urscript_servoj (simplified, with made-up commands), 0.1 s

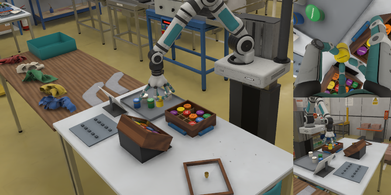R joints 26 28 110 0 42 -93, 511 -221 132, 0 -1 -100, 39 92 0, 36, tips 0 -27 133, 99 -32 140, 15 21 133, -15 21 133, -102 -33 138. Torso joints 758. Base. Camera 1601 1039 1044, -55 -69 -48, -74 66 -10
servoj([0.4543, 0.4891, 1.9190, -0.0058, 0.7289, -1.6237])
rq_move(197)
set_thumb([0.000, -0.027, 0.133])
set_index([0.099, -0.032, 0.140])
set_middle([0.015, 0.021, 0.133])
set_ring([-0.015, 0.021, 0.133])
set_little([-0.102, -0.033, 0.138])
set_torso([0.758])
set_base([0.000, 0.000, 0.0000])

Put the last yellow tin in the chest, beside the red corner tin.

servoj([0.3564, 0.4472, 1.9926, -0.0049, 0.7059, -1.7309])
rq_move(220)
set_thumb([0.000, -0.024, 0.131])
set_index([0.100, -0.032, 0.139])
set_middle([0.013, 0.019, 0.131])
set_ring([-0.014, 0.019, 0.131])
set_little([-0.100, -0.032, 0.139])
set_base([0.000, 0.000, 0.0001])
